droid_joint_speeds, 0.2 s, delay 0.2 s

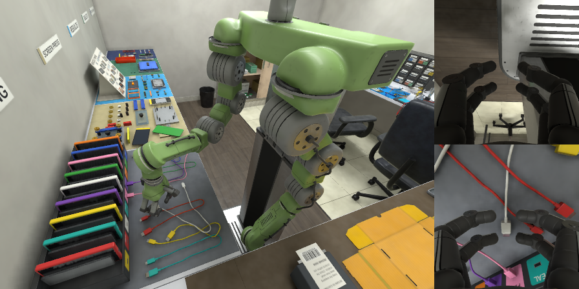R joints -35 -21 75 56 51 -139 38, 412 24 848, 3 -3 -100, 65 76 0, 24, tips 19 -20 131, 18 20 130, -18 20 130, -18 -20 131. L joints 0 -45 24 57 164 60 -106, 18 198 462, -27 0 -96, 0 -100 0, 30, tips 18 23 147, 18 -23 147, -18 -23 147, -18 23 147. Torso joints 674. Base. Camera 379 489 1495, -29 -72 -63, -94 34 4

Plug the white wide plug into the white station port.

[0.05, 0.06, -0.32, 0.24, -0.06, 0.14, -0.12, 0.81, 0.000, 0.000, 0.000, 0.000, 0.000, 0.000, 0.000, 0.000, 0.000, 0.000, 0.000, 0.000, 0.01, -0.08, 0.14, -0.08, 0.00, -0.02, 0.00, 0.76, 0.000, 0.000, 0.000, 0.000, 0.000, 0.000, 0.000, 0.000, 0.000, 0.000, 0.000, 0.000, -0.006, 0.000, 0.000, 0.00]
